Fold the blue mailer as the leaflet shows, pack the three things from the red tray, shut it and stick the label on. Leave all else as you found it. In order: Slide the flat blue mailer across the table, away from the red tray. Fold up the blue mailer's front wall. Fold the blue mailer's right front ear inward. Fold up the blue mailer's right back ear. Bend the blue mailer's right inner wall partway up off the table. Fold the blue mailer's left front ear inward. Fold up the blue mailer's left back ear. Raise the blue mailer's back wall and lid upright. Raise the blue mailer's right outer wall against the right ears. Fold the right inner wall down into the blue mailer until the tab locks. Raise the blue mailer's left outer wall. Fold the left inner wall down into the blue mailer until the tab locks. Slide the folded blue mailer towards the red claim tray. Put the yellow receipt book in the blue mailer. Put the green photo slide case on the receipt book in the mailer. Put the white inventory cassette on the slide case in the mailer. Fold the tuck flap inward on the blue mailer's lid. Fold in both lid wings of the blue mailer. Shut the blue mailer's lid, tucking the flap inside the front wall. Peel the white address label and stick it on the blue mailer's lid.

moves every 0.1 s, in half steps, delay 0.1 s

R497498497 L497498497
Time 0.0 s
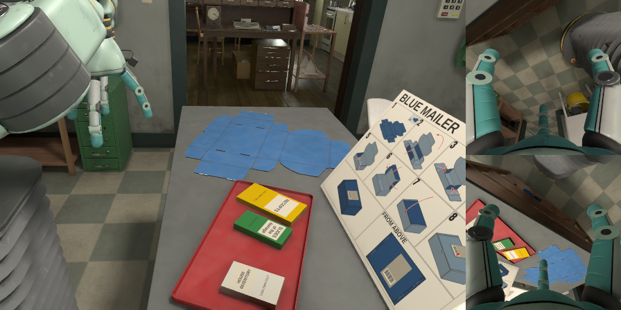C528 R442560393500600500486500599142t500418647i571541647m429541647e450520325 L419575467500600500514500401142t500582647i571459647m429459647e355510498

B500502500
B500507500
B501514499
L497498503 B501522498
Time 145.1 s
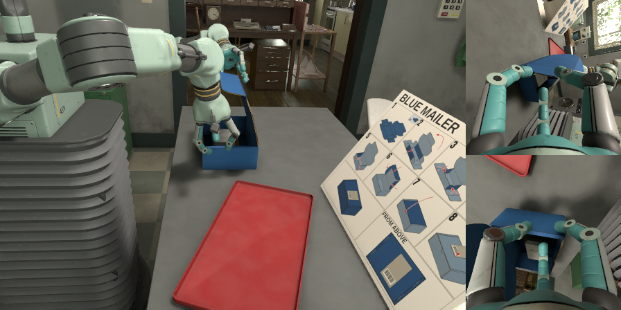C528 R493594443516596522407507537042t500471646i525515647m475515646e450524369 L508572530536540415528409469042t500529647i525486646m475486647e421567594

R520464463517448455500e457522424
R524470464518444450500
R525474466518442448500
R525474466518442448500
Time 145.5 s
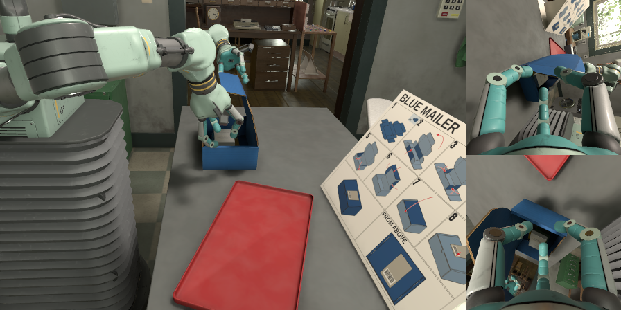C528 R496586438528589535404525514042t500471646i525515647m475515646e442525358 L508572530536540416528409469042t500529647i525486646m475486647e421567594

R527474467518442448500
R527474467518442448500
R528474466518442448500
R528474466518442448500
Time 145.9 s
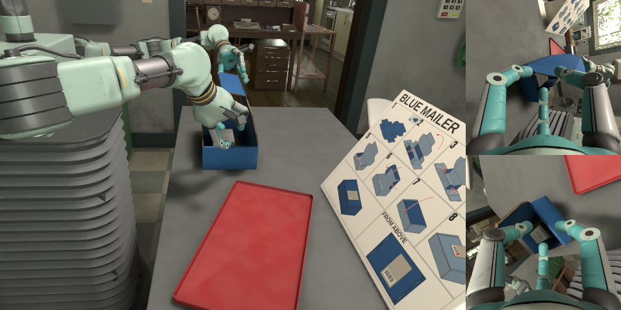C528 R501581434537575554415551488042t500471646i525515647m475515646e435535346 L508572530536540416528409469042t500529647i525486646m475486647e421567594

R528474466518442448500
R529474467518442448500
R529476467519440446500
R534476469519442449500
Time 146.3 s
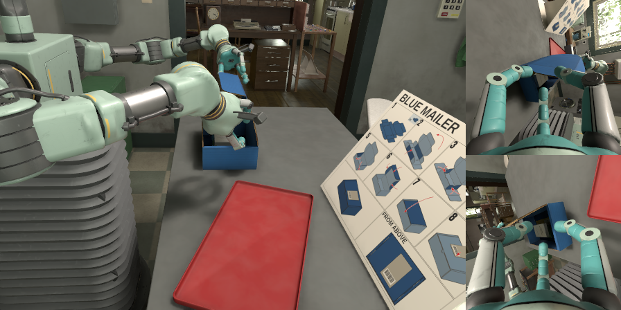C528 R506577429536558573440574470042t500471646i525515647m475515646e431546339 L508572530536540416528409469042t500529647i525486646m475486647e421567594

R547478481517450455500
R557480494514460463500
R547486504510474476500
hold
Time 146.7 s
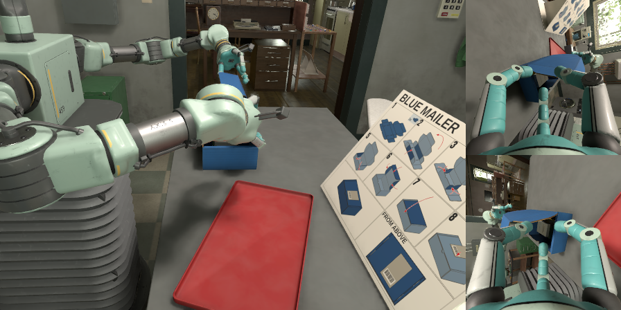C528 R513573425525543587470589465042t500471646i525515647m475515646e435555342 L508572530536540416528409468042t500529647i525486646m475486647e421567594

hold
R497496500500500497500
hold
hold
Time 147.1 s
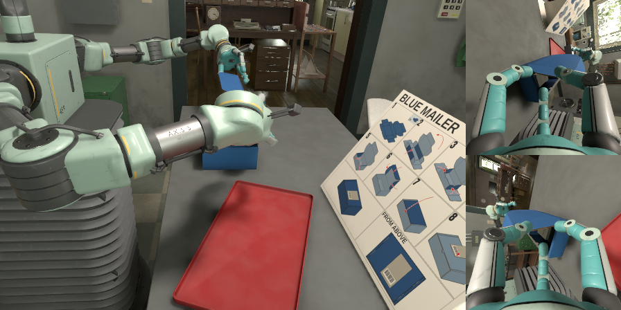C528 R516572426522539589477591465042t500471646i525515647m475515646e438557344 L508572530536540416528409469042t500529647i525486646m475486647e421567594

hold
hold
R497500517i499499500 L498500482t500499500m501501500
R496502533 L498500462
R496504550500498500500t500504499i495497499m505497499 L498502445500498500500t500496499i495503499m505503498
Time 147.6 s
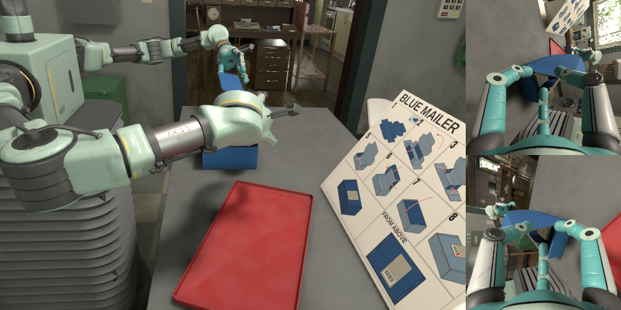C528 R516573426523540589477591465042t500471646i525515647m475515646e438557344 L508572530536540416528409469042t500529647i525486646m475486647e421567594

R495504554t500501500i499499500m502499500 L498504439t500499500i499501500m501500500
R496504555t500503499i496498499m504498499 L498504439t500497499i497502499m504502499e520502486
R495502551t500499501i501501501m499501501 L498504442t500501501i501499501m499499501e515502487
R496502538 L498500459
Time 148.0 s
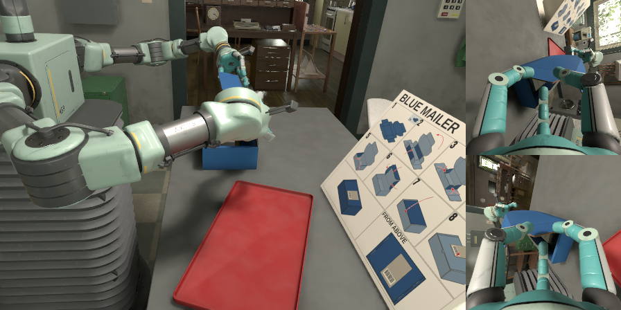C528 R516574434522540589477591465036t500473646i522513646m478513646e441557347 L509573520536540416528409469036t500527646i523487646m478487646e423569593

Li501499501
R496498507m499500500 L497498492
Rt500505500i496497500m504497500 Lt500495500i496502500m504502500
Rt500506500i495497500m505497500 Lt500494500i495503500
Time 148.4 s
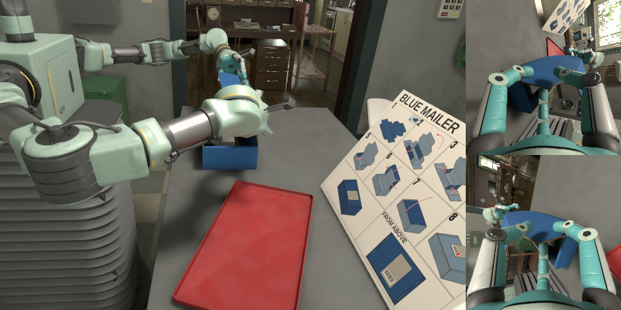C528 R516574439522540589477591465039t500472647i523513647m477514647e443557349 L509574515536540416528409469038t500527647i524486647m477487647e424568592

Rt500506500i495497500 Lt500494500m504503500
Rt500506500i494497500m505497500 Lt500494500i495503500m504503500
Rt500506500i495497500m505497500 Lt500494500i495503500m504503500
Rt500506500i494497500m505497500 Lt500494500i495503500m505502500
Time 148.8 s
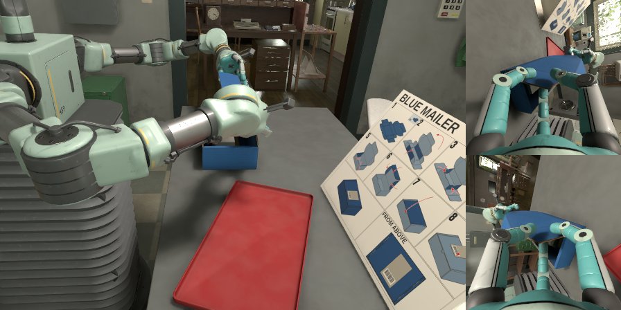C528 R515574439522540589477591465026t500479647i518510647m482511647e443558349 L509574515536540416528409469026t500520647i519489647m481489647e424568592

Rt500506499i494497499m505497499 Lt500494500i495503500m505502500
Rt500506499i494497499m505497499 Lt500494500i495503500m505502500
Rt500505500i495497500m505497500 Lt500494500i495503500m505503500
Rt500504500i496497500 Lt500494500i495503500m505503500
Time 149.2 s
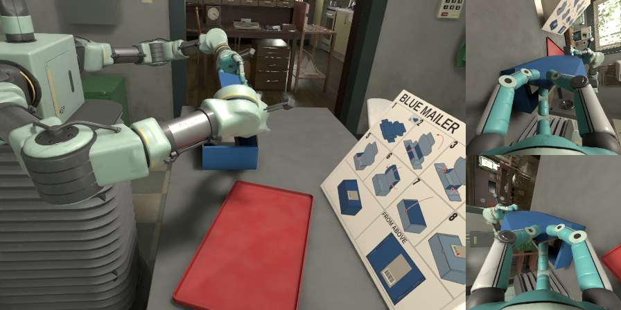C528 R515574439522540589477591465011t500487646i511507647m487507646e443558349 L509574515536540416528409469013t500513647i513492647m487492647e424568592

Rt500504500i496497500m504498500 Lt500494499i495503499m505503499
Rt500505500i495497500m500500499 Lt500494499i495503499m501501499
Rt500506500i495497499 Li495503499
Rt500505497i493496496m508496496 Lt500490494i489506493m512507493
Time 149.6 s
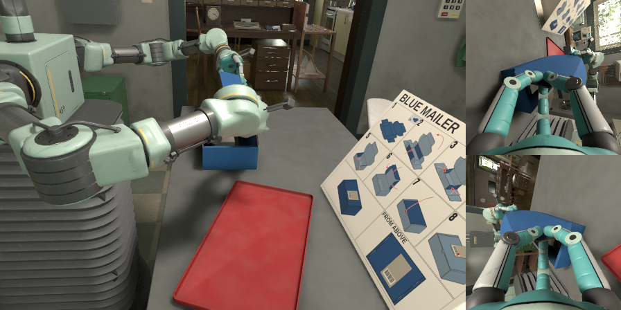C528 R515574439522540589477591465005t500491647i508504648m489506647e443558349 L508574515536540416528409469004t500508648i508495647m490493647e424568592

Rt500512492i483490488m519489489 Lt500483489i480512485m523514485
Rt500519486i474485478m528484480 Lt500476483i473516476m530518476
Rt500522485i472484476m529483477 Lt500477484m529517477
Ri473485476 Lt500478485
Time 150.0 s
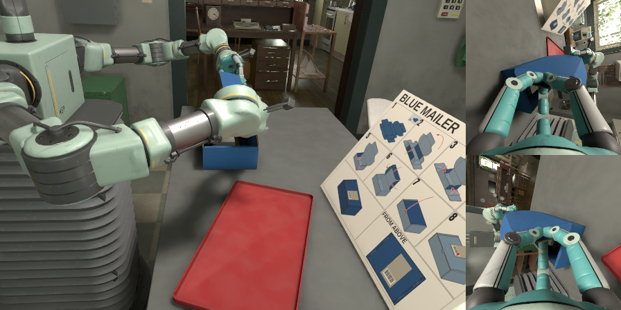C528 R515574439522540589477591465000t500493646i505503647m491505646e443558349 L509574515536540416528409469000t500506646i505496646m491494646e424568591

R496496499500502500500t500520486 L496496501500498500500i475515478
R492496500499514507500 L490496499499486507500
R484498502496526516500 L484498496499472516500
R479498504496536524500e477452480 L480498492500462523500
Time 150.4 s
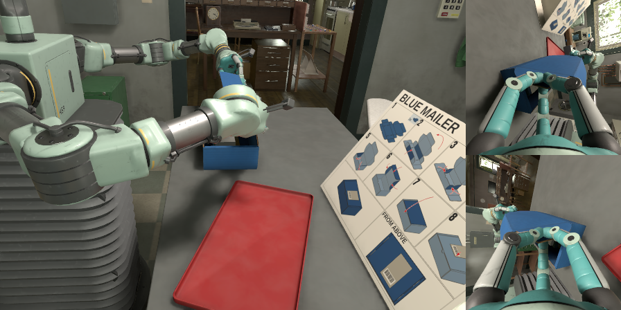C528 R515574439523540589476591465000t500494646i505503646m491505646e443557349 L508574515537540416529409469000t500505646i505497646m491495646e424568592

R475498506496540527500e477442483 L477498489500458525500
R475498509499542527500e482438490 L479498487497458528500
R476498510500542528500e486440497 L479500485495458528500m527517478
R477500514503542528500e492444503 L481500482492460528500
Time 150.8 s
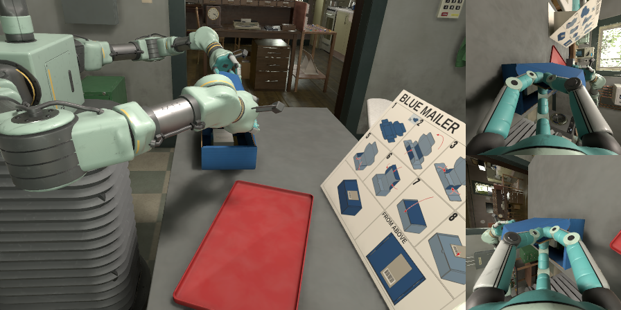C528 R513575439535546582457585470000t500494645i506502646m492505646e438549345 L506574514549546426547415478000t500505646i506497646m492494646e419564595

R479500519504540530500e496440510 L483500477487460527500
R479500521510540530500e500438517 L484500476485462527500
R480500526513538530500 L484500473482462527500m526518478
R480500526516538527500 L486500472480462526500
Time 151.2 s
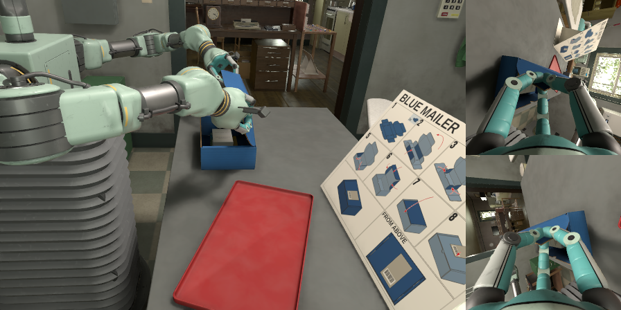C528 R510575440545550573439578485000t500494645i506502646m492505646e436540345 L503575513557550435563422495000t500505646i506497646m492494646e418560596

R482500527517538525500 L488500469478462523500
R483502528520538522500 L490502468476462519500
R485502530524538521500 L490502468473462516500
R483504531527538518500 L490504465470462513500m528518477
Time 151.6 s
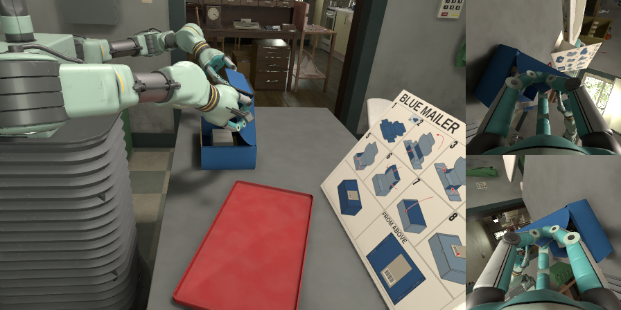C528 R508575443554551567428569506000t500494645i506501646m492505646e436533347 L502575510564551443570431518000t500505646i507498646m491494646e419560596

R483506531530538515500 L488506463468462510500
R479512530531534508500i472487477 L484512462466466503500
R475518528533530504500m529483476 L479518465467472499500m529518475
R472522523527518498500 L474524469475484495500
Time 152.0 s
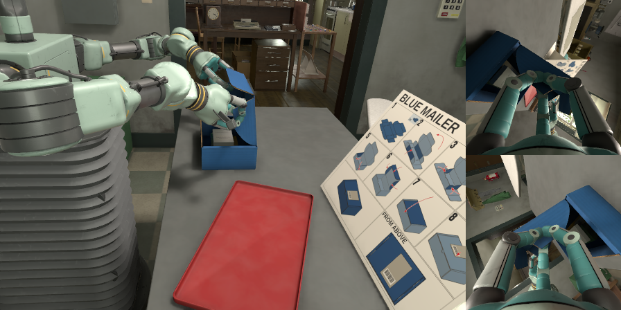C528 R506576447564546562426560532001t500493645i507500646m490506647e439541347 L501575506574546450567440545000t500505646i507498646m490493648e421564594

R469524517521506496500 L470526476482494493500
R468526513516498493500m530482475e499578490 L470528482486502492500m529520475
R466528512513494493500 L469530486489506492500
R465536504506488491500e480626483 L465538488494512492500
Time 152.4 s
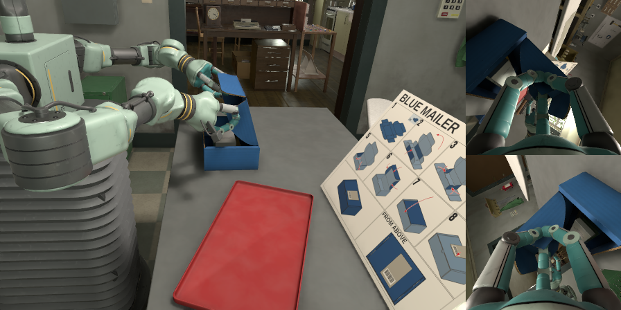C528 R502579448570537561431556546002t500493645i507500646m489507649e440552346 L497579504580537452560444557001t500506646i507500645m490492648e420572594

R462548499500482489500m531481474e469616480 L462550490501518490500
R466550495489476489500e469572480 L465550496514524491500
R473540490477472489500 L473542502525528494500
R484524493476476490500 L483528503525524497500
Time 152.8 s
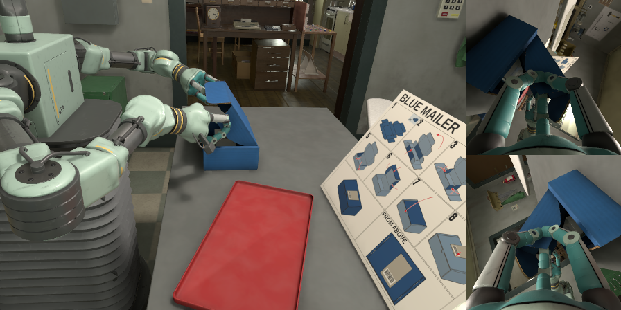C528 R497585448569532565432559543002t500493645i506500645m489508649e435569342 L492585504579531448559441554001t500506646i507500645m490491648e414578596

Lm530520474
R496508501 L496512499509510503500
Li475513480
R497506503497496503500
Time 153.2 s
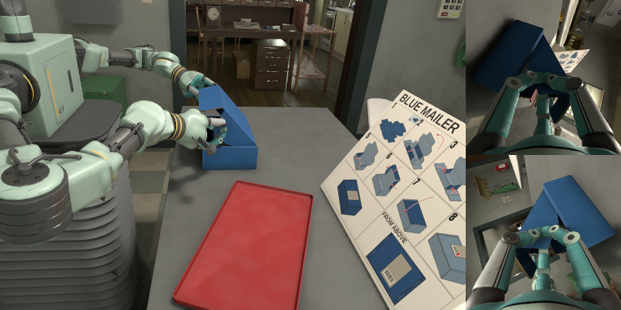C528 R495588446565535568432566531002t500493645i506500645m489507649e433568340 L489588504575535444562434542001t500506646i505498644m487493649e412575598

hold
hold
hold
Rt500518489i475489481m529483477 L499504496501498501500t500480487i478512483m531516476
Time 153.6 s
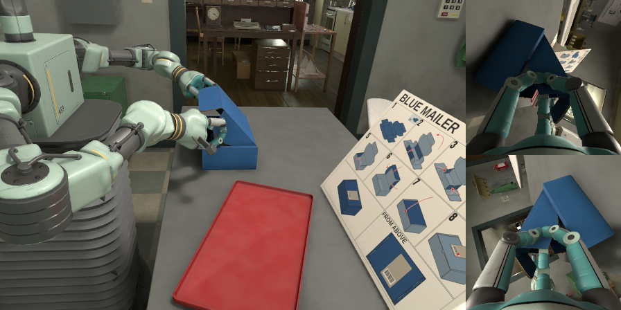C528 R495588446564536568432567530002t500493645i506500645m489507649e433568340 L489588504575536444563434541001t500506646i505498644m487494649e412575598

Rt500513493i481492487m523486483 L499504496501492501500t500485491i484508489m524513483
Rt500510495i485495491m518489487 L497504494501486501500t500488494i488506493m520510487e518524484
Rt500508496i487496493m517490489 L497502497500484503500t500491496i491504495m517508490e517540480
Rt500501498i495500496m510494492 Lt500493497i493503497m514506492
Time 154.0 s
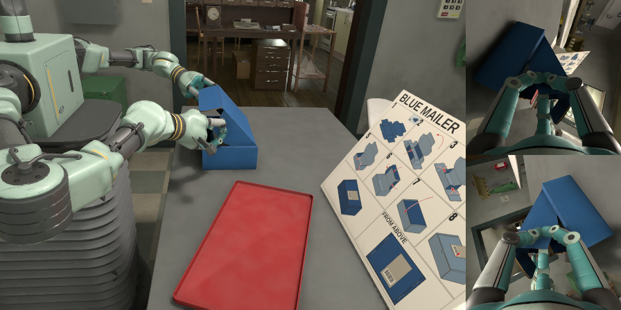C528 R495588447564536568431567529002t500493645i506501646m488507649e433567340 L489588504577536447561433543002t500506646i506498644m487494649e413576598

R500502500500496503500t500488501i508507500m497502496 L499502499t500494497i494502498m512505493
R500500500t500482501i517513501m489507498 Lt500495497i496501498m511505494
R500498497499496501500t500482502i518513502m488508499 Lt500495498i496501499m510504495
R499494496500496500500t500487501i514510501m488508500 Lt500496498i496500499m509503495
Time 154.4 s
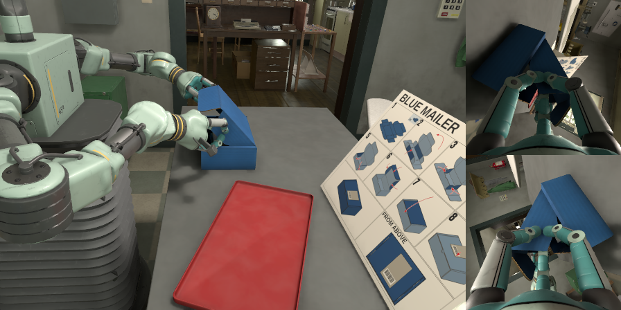C528 R495589447563537569430566529017t500483646i512506645m484509646e433567340 L489588504579537451559434546003t500507647i507498645m487494649e414580596

R499494496t500494500i506504500m495503500 Li497500499m509503496
R499494496500496500500t500498500 Lm508503496
R496496496500494500500m501499500 Lt500496498
R486498494500488500500
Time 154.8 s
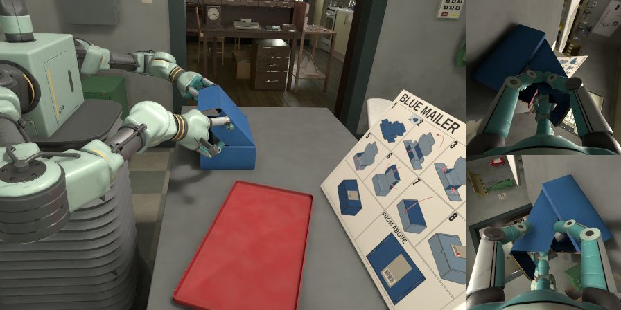C528 R495588446561537570430566527043t500471646i525515646m474515646e432566340 L489588504579537451559434546003t500507647i507498645m487494649e414580596

R476498493500478500500
R469500489500472500500 Lm508502496
R469498483500470500500 Lt500497499i498500500
R474498478500474500500
